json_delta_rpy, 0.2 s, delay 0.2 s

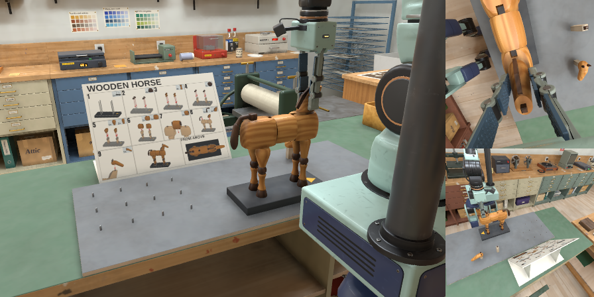R 387 -55 258, 0 0 -100, 100 0 0, 33. Base. Camera -340 495 479, 85 -37 -37, -41 -91 -2

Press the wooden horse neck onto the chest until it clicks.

{"arm": {"position": {"x": 0.0, "y": -0.2, "z": -4.6}, "grip": 0.13}}
